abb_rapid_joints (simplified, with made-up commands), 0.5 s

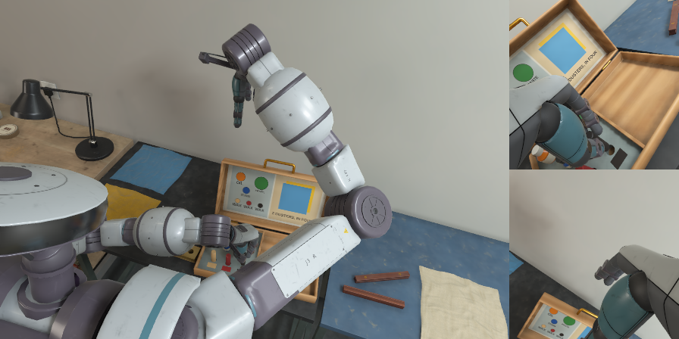R joints 105 41 -50 108 67 -109 54, 674 -163 557, 0 0 -100, 100 0 0, 119, tips 21 -14 152, 30 130 154, 6 130 155. L joints 63 9 -73 115 18 -95 59, 508 -235 96, 0 -1 -100, -91 41 -1, 7, tips 22 -44 153, 30 -71 154, 6 -71 155. Torso joints 525. Base. Camera -163 -361 1096, 73 13 -67, 25 -97 8
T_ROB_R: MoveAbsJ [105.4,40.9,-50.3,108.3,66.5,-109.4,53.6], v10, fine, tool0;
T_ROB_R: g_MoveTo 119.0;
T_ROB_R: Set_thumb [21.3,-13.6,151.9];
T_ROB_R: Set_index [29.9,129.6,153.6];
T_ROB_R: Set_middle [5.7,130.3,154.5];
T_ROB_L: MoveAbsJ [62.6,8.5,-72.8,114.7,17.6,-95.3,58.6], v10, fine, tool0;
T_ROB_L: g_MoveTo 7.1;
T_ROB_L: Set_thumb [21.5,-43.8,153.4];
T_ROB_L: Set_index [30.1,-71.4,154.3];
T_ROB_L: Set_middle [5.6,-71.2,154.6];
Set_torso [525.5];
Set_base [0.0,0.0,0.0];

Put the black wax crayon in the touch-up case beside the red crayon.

T_ROB_L: MoveAbsJ [62.1,8.6,-73.2,114.5,17.0,-94.7,58.7], v20, fine, tool0;
T_ROB_L: g_MoveTo 0.0;
T_ROB_L: Set_thumb [21.7,-50.3,151.9];
T_ROB_L: Set_index [29.9,-68.2,153.2];
T_ROB_L: Set_middle [5.8,-68.1,153.4];
